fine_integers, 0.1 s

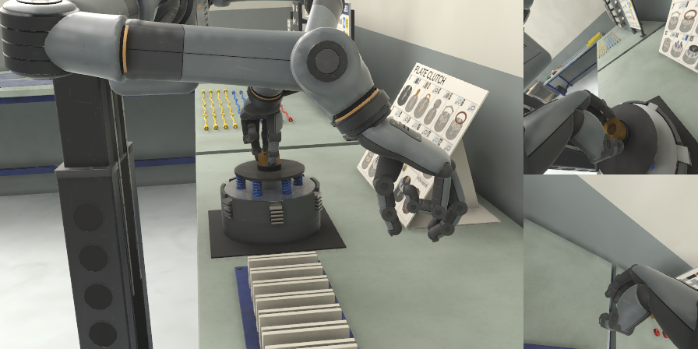R 427 -592 202, -1 1 -100, 98 -18 -1, 29, tips 17 24 124, 26 70 125, 6 70 125, -13 40 67. L 245 -90 153, 0 1 -100, 31 -95 -1, 32, tips 18 -22 123, 26 -73 125, 6 -69 124, -14 -43 56. Base. Camera 273 -1323 493, -3 96 -29, 100 2 -4
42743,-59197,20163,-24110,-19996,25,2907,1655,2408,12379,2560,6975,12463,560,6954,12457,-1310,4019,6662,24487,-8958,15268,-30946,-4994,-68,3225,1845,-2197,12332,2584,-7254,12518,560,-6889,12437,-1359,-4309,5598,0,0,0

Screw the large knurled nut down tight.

42907,-59144,20119,-24105,-19992,52,2908,1652,2416,12379,2567,7026,12449,560,6879,12449,-1325,4017,6672,24978,-8887,15254,-31013,-4812,-197,1766,1744,-5697,11032,2384,-4954,11818,560,-5364,11827,-1348,-4313,5590,11,0,0
